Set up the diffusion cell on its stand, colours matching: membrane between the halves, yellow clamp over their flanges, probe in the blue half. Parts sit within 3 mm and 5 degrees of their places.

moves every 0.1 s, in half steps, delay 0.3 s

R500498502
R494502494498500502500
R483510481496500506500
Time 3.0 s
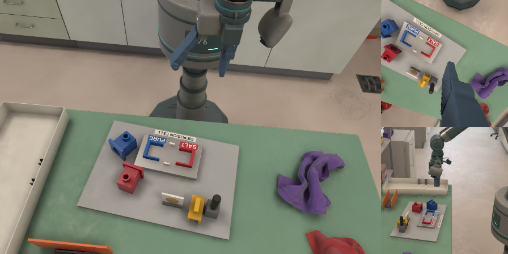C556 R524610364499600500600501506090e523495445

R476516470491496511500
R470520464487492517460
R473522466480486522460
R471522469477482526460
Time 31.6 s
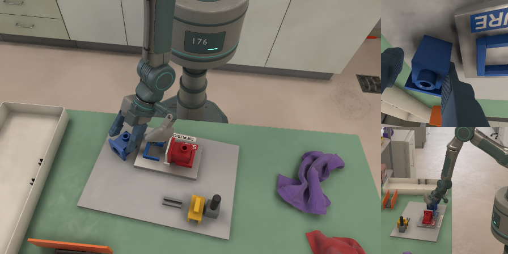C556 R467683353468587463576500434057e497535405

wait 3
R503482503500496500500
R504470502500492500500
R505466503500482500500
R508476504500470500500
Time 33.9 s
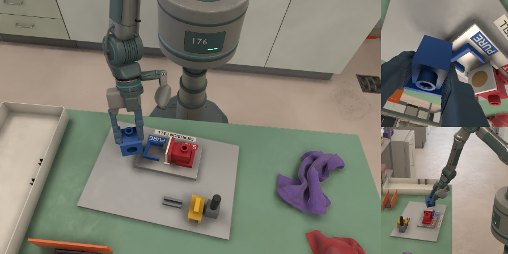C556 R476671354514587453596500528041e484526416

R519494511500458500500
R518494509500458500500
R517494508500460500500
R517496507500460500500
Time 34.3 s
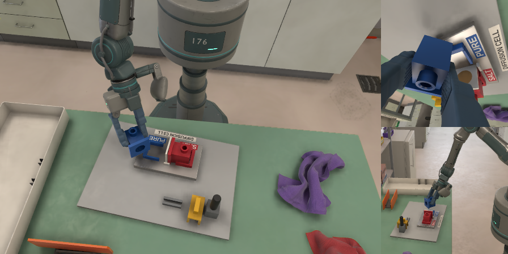C556 R480670355529587460582500558041e482527417

R518496507500460500500
R519498510500458500500
R519498509500458500500
R516502507500460500500
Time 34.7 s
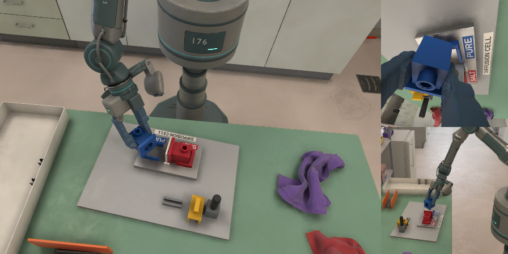C556 R482670357538587469565499576041e481529416

R514504506500464500500
R511504506500466500500
R510502505500474500500
R507502504500482500500
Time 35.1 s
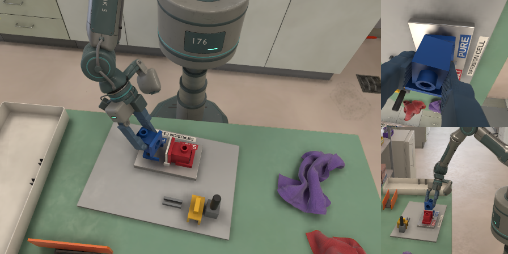C556 R486670358546587483537499593041e481533413

R505498503498490500500
hold
hold
hold
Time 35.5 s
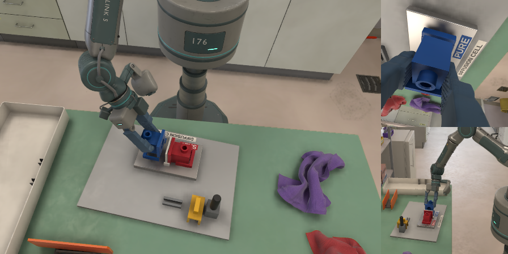C556 R487671359549587491520499598041e481535411

R510504500
R518510498
R522514498
R520512498
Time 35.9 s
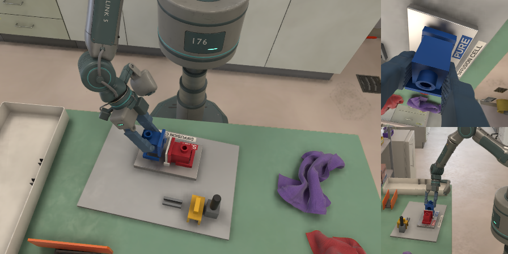C556 R487671359549587491519499598041e481535411

R514510499
R506510501500502500500
R502510502
R500510502500500500500
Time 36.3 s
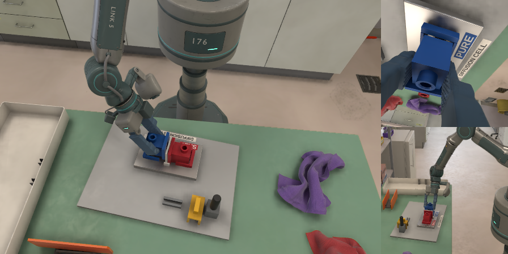C556 R491675358549587491519499598041e483537409

R500512502
R502514502
hold
R502500502
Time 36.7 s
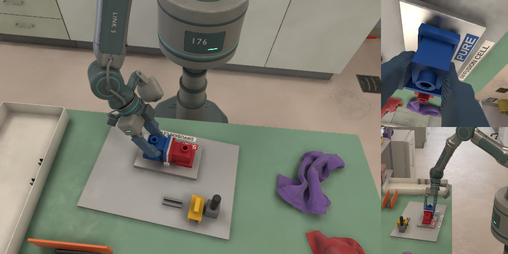C556 R491677358549587491520499598041e482539408

hold
hold
R501500504500500500518
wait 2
R503498504
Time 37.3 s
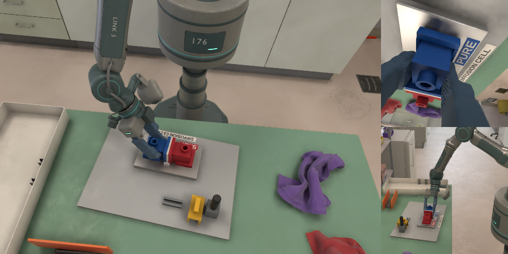C556 R492679358549587491520499598041e482540408

hold
hold
hold
hold
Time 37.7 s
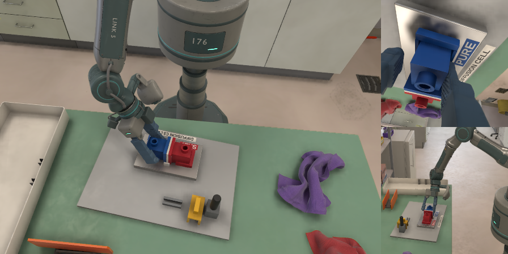C556 R492679358549587491520499598059e482541408

R493480506498502500500
R484462511498504502500
R472436512495508503500
R470424504490512502500
R489432488487520497500
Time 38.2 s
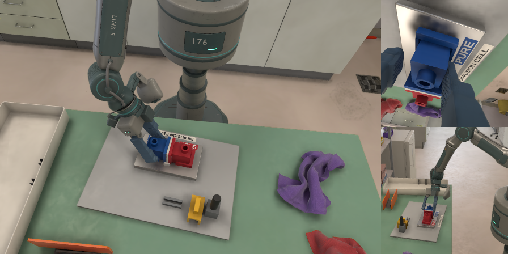C556 R490677358548587490521499598059e482540408

R516452472484526493500
R528472464483532490500
R530480465485536490471
R527484467487538491500
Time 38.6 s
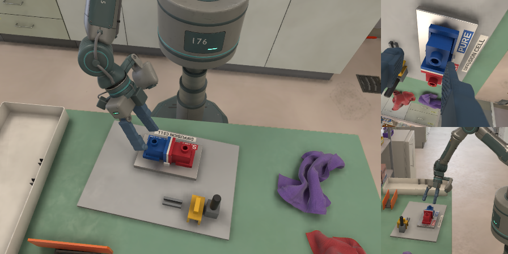C556 R487663356547585476534507594059e482527417

R530486466487538492500
R531488465489538494500
R531488463490538498500
R534490461491540500500
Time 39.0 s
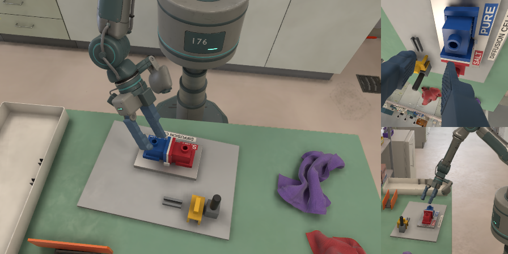C556 R493660349543579456558513581030e486524417

R534492460494540501500
R535494459495540503500
R537494456497540505500
R538496456498542504500
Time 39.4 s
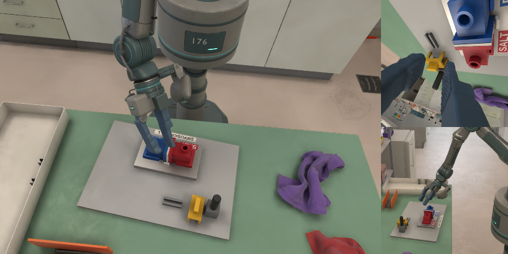C556 R499659342531576443575517564030e492523416

R539498457500542503500
R537500458501540501500
R536502457501540498500
R535502458502540494500
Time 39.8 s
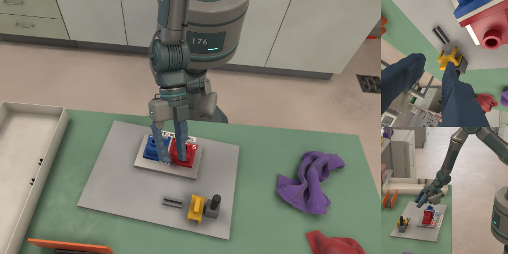C556 R506659332512576436590520540030e505522412

R534506459503540490500
R532506462504538486500
R529510465503538484500
R522512468502534482500
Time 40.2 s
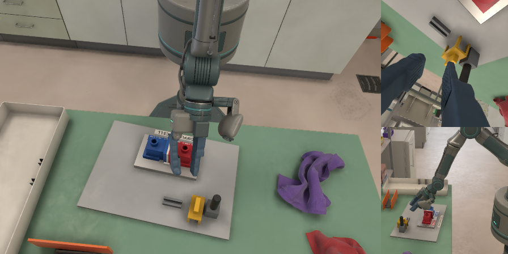C556 R513660323495577437597518514030e517524408

R517512474502528482500
R510512480502522486500
R507508487501516490500
R503504496499508494500
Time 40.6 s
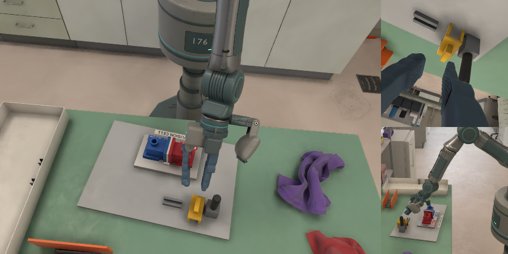C556 R519663315488580441599507489030e525529405

hold
hold
hold
hold
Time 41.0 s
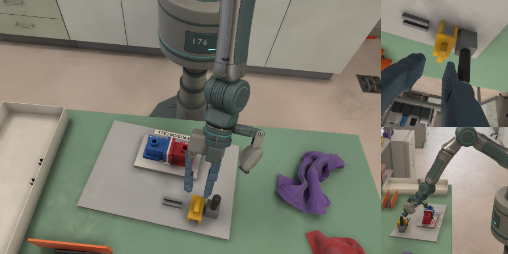C556 R520665313488581443598500480030e526532403

hold
R496498503
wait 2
R499498504
hold
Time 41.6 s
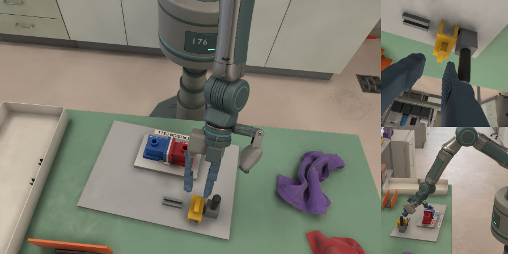C556 R520664313488581442598501480030e526532403

hold
R498514490
R498530478
R494544473
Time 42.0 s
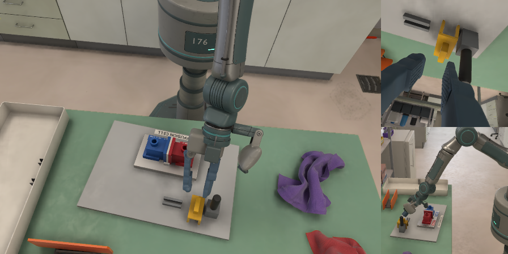C556 R519665313488581442598501480030e526532403

R492542473
R491534477
R493524483
R496512493
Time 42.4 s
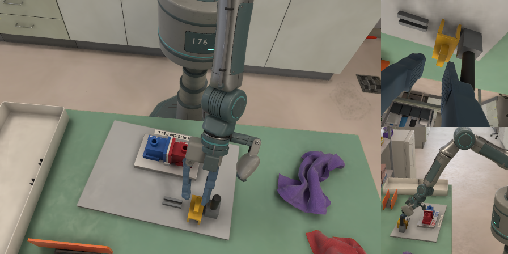C556 R519670309488581443598501480030e525538400

hold
hold
R499496504500500500470
R498498502
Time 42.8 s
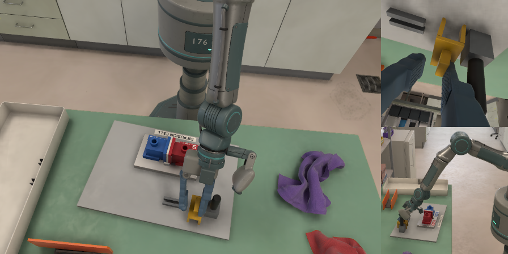C556 R518676305488581443598500480030e525544396

hold
hold
hold
hold
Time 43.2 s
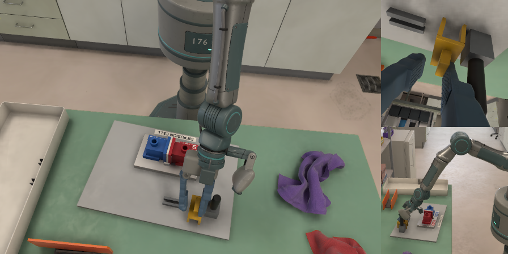C556 R518676305488581443598501480018e525544396

hold
hold
R499480506
R496460509
R492436522
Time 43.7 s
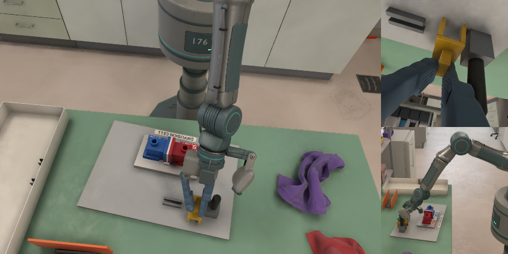C556 R518676305488581443598500480012e525544396

R483428538
R475422556
R466428574
R461438588
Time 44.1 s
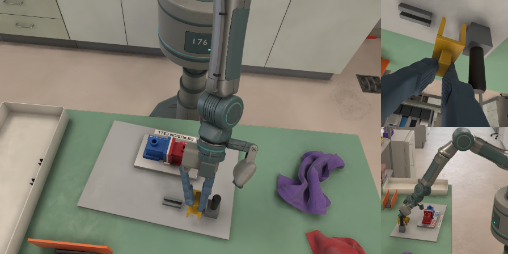C556 R516665308488581442598500480012e524535401

R456450595
R454464597500500498500
R454476597
R458492593
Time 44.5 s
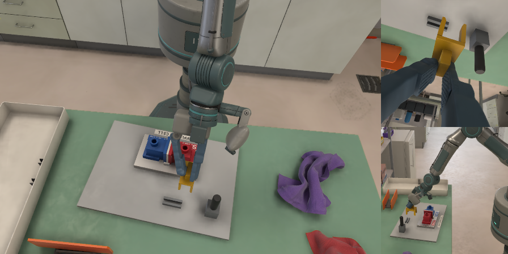C556 R509652324488581442598500480012e519519413

R462506580
R473520557
R485524534
R496518517502498500500
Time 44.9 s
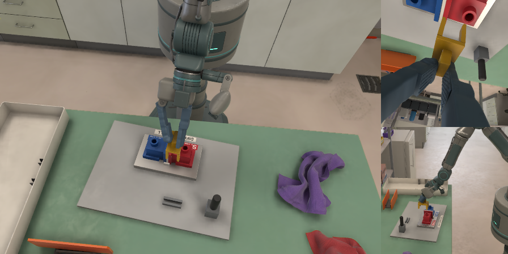C556 R500650342489581442598499481012e513512421

R499504506
hold
hold
hold
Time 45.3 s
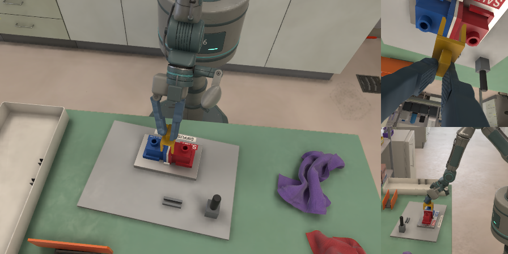C556 R498654346490581442598499481012e511513419

hold
hold
R502496502
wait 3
R502508502
R502516502
R500518502498500502500
R500514502
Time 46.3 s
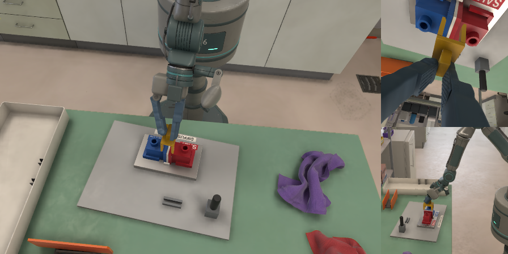C556 R498654346490581442598499482012e511513420

R500514502
R500516502
R500524502
R501532504
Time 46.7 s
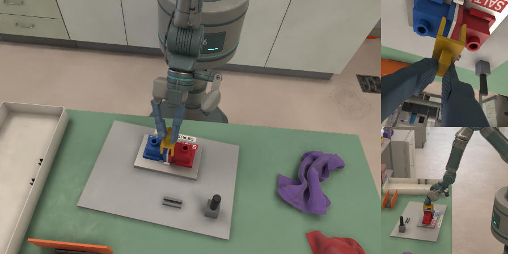C556 R498657346490581442598499482012e511516417

R500534502
R500532502
R500528502
R500524502
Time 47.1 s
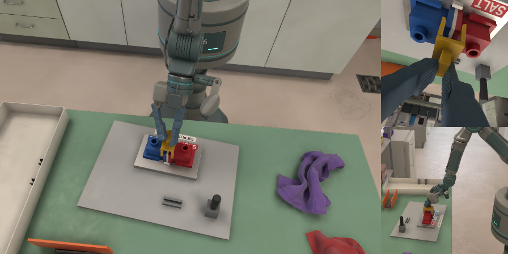C556 R498662346490581442598499481012e510519414

R500520502
R500524502
hold
R500526502
